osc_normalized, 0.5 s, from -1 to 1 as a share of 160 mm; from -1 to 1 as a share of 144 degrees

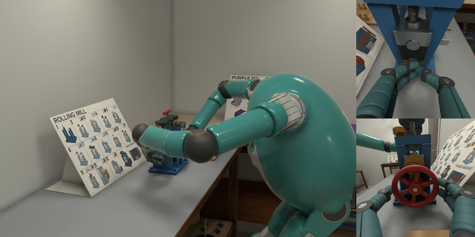R 448 -145 862, 25 97 2, 97 -25 -1, 87, tips 0 -53 145, 12 50 147, -12 51 147. L 490 40 856, -19 -74 -65, -97 25 -1, 0, tips 0 7 144, 12 -1 144, -12 -2 146. Base. Camera 314 1592 1369, 7 -97 -22, -100 -7 -1

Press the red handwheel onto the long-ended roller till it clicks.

[-0.001, -0.003, 0.001, 0.000, 0.000, 0.000, -0.58, 0.000, -0.180, 0.006, 0.000, 0.159, 0.003, 0.000, 0.158, 0.002, 0.048, 0.177, 0.007, 0.000, 0.000, 0.000, 0.35, 0.000, 0.161, 0.005, 0.000, -0.167, 0.007, 0.000, -0.162, 0.005, 0.000, 0.000, 0.000]
